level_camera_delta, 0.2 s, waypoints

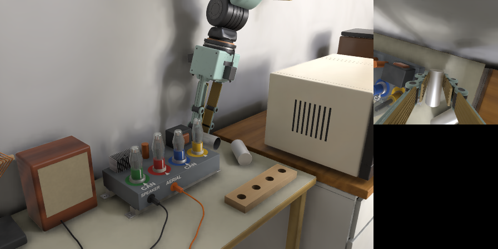R 31 404 929, -23 96 -14, 58 25 78, 37. Base. Camera 469, 0 38 93, 100 1 0

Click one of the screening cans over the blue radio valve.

R499469499509507508492 B500500500
